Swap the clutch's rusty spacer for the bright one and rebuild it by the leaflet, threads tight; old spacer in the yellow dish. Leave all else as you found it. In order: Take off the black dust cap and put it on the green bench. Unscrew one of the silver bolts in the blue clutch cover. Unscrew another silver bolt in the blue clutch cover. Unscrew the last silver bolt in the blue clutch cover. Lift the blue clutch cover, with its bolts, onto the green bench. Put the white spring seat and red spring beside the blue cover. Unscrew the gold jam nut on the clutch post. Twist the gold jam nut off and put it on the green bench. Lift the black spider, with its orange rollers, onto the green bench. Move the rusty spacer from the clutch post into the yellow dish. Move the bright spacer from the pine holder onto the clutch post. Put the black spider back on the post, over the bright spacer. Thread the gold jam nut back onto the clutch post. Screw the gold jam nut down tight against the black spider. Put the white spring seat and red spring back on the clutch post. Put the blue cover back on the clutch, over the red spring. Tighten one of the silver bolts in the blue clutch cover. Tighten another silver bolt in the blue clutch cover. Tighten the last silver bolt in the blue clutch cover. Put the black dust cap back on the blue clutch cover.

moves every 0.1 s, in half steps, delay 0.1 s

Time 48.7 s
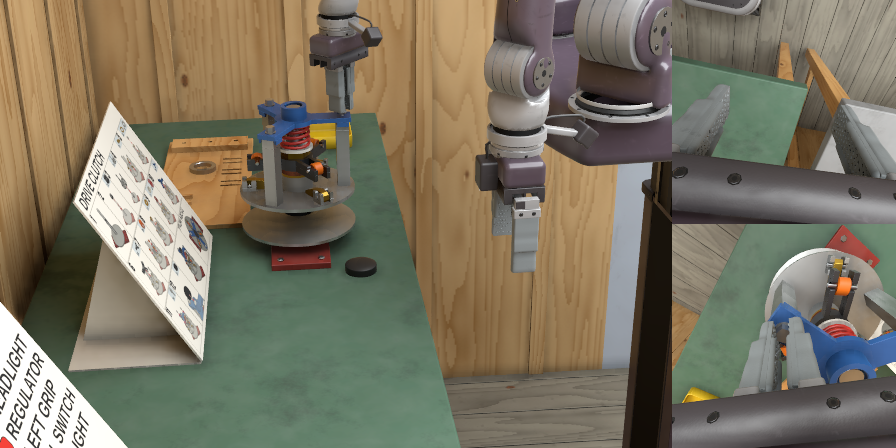C524 R496656701500600500452500412012e532539698 L550655560500600500510500400094e561530572

R504498502498390499500
R504498502498390499500
R504498502500388500500
R502498501500390500500
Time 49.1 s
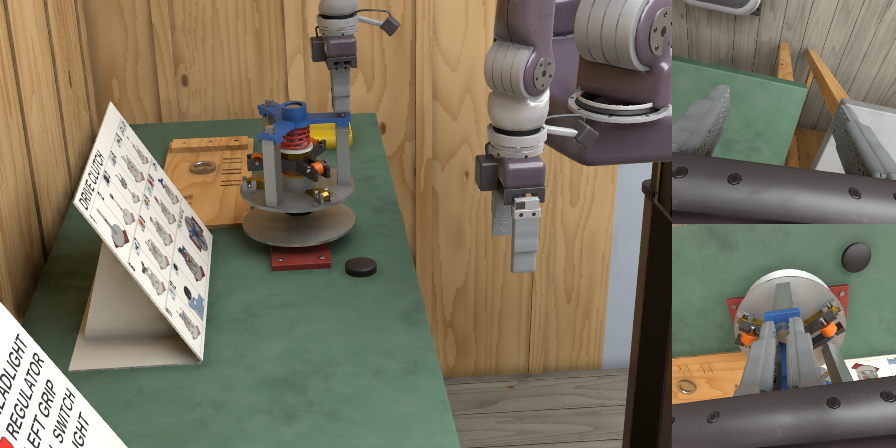C524 R496656701500600500522500402012e532539698 L550655560500600500510500400094e561530572

R502498501500388500500
R502498501499388502500
R502498501499388502500
R502498501500390500500
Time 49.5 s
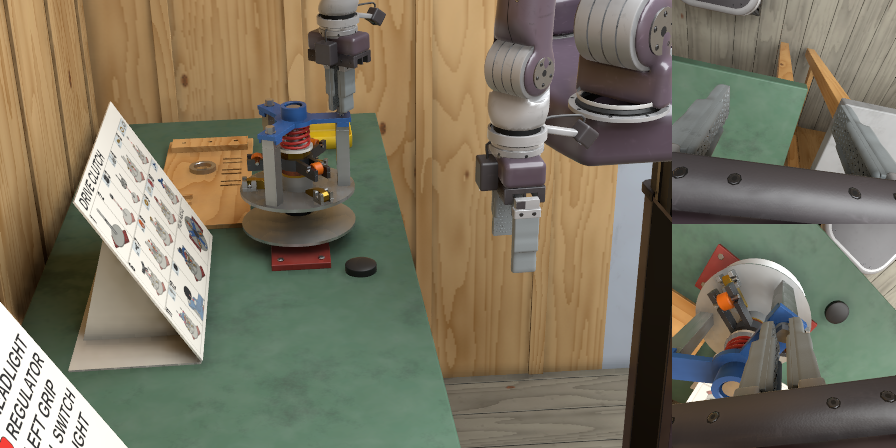C524 R496656701500600500591500459012e532539698 L550655560500600500510500400094e561530572

R502498501500390500500
R502498501500388500500
R502498501498392499500
R502496501498400499500
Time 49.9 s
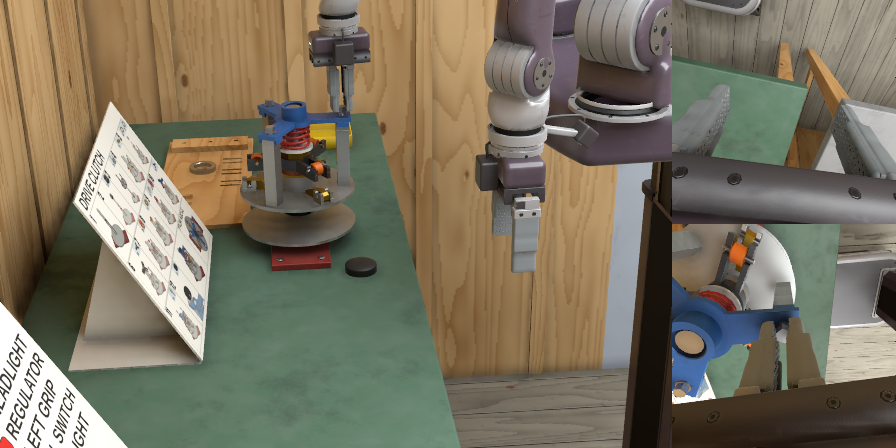C524 R496656701500600500595500530012e532539698 L550655560500600500510500400094e561530572

R502494501500404500500
R502492501499406502500
R502494501499426502500
R504498502500464500500
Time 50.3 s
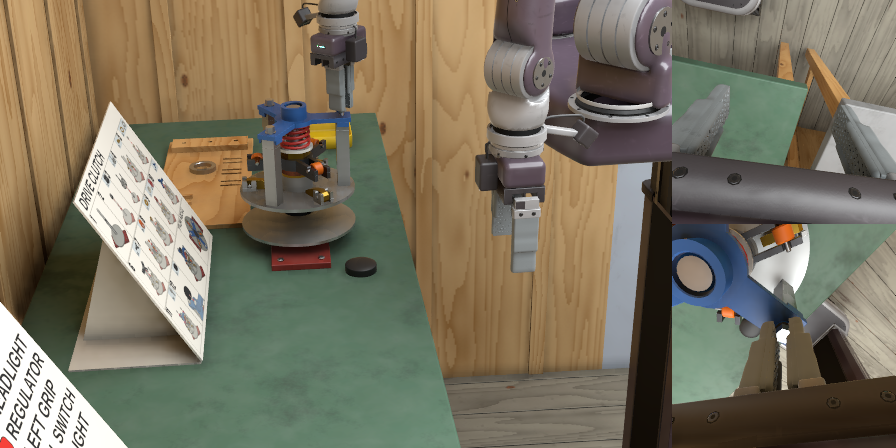C524 R496655701500600500545500589012e532538698 L550655560500600500510500400094e561530572

hold
hold
hold
R503502499
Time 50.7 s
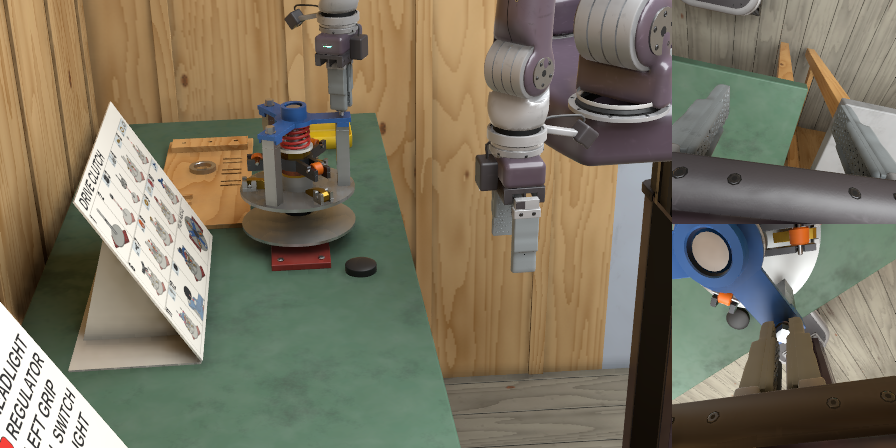C524 R496655702500600500537500593012e532538698 L550655560500600500510500400094e561530572

R503504499
hold
R502500501
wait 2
R502498501500500500515
